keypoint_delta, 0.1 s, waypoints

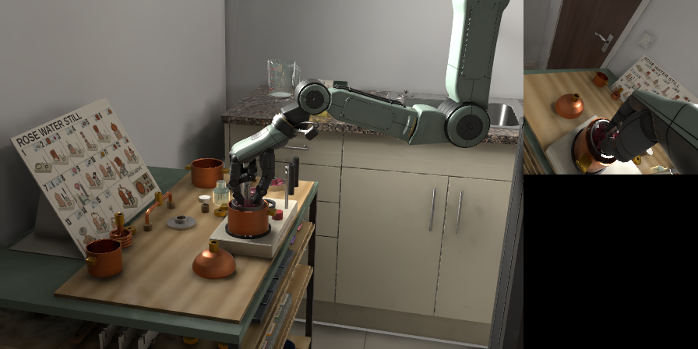R -26 520 1323, -7 100 -2, -99 -7 -9, 5, tips 20 40 149, 21 75 150, 9 54 76, -14 51 67. Base. Camera 1504, 0 33 94, 100 -1 0

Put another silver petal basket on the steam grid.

R498500499508501502499501502t500499500i500501500m500500500r500500500 B500500500
